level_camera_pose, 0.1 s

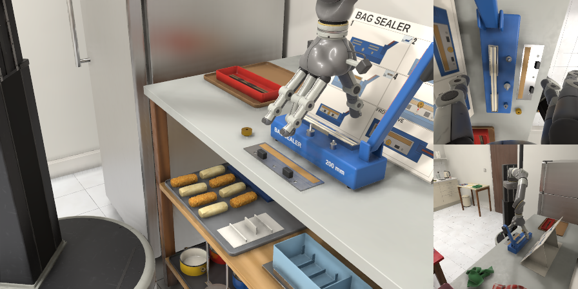R 223 437 977, 0 100 0, -87 0 -49, 152, tips 0 -90 177, 30 122 159, 0 88 178, -30 124 157. Base. Camera 547, -1 46 89, 100 1 0
R556609494500600500413500451152t500500500i500500500m500500500r500500500 B500500500

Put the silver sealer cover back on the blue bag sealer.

R555609493500600500413500451134t500509499i500503497m500489499
